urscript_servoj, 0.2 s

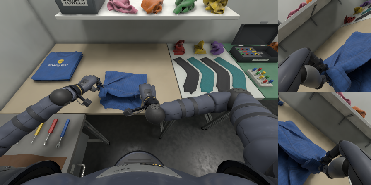R joints 62 29 -98 128 -7 -92 93, 465 -17 108, 45 7 -89, 88 13 46, 0, tips 15 39 125, 21 52 126, 6 54 127, -13 47 122, -27 49 109. L joints 9 60 -27 123 28 -34 31, 516 225 108, 41 -19 -89, -81 37 -45, 1, tips 14 -35 124, 22 -50 126, 2 -50 127, -13 -47 122, -28 -49 109. Torso joints 696. Base. Head 0 54. Camera 123 0 598, 58 0 -81, 0 -100 0
servoj([1.0753, 0.5005, -1.7171, 2.2312, -0.1283, -1.6071, 1.6157]) # right
rq_move(255) # right
set_thumb([0.015, 0.039, 0.125]) # right
set_index([0.021, 0.052, 0.126]) # right
set_middle([0.006, 0.054, 0.127]) # right
set_ring([-0.013, 0.047, 0.122]) # right
set_little([-0.027, 0.049, 0.109]) # right
servoj([0.1501, 1.0410, -0.4660, 2.1446, 0.4944, -0.5927, 0.5493]) # left
rq_move(253) # left
set_thumb([0.014, -0.035, 0.124]) # left
set_index([0.022, -0.050, 0.126]) # left
set_middle([0.002, -0.050, 0.127]) # left
set_ring([-0.013, -0.047, 0.122]) # left
set_little([-0.028, -0.049, 0.109]) # left
set_torso([0.696])
set_base([0.000, 0.000, 0.0000])
set_head([-0.0015, 0.9500])

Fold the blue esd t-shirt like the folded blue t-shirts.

servoj([1.1085, 0.5173, -1.6837, 2.2339, -0.1334, -1.5885, 1.5939]) # right
set_thumb([0.020, 0.076, 0.106]) # right
set_index([0.019, 0.028, 0.115]) # right
set_middle([0.005, 0.040, 0.120]) # right
set_little([-0.027, 0.050, 0.109]) # right
servoj([0.1992, 1.0191, -0.4570, 2.1300, 0.5016, -0.5743, 0.5406]) # left
rq_move(255) # left
set_thumb([0.020, -0.071, 0.107]) # left
set_index([0.019, -0.029, 0.116]) # left
set_middle([0.005, -0.037, 0.120]) # left
set_little([-0.028, -0.050, 0.109]) # left
set_base([0.000, 0.000, -0.0001])
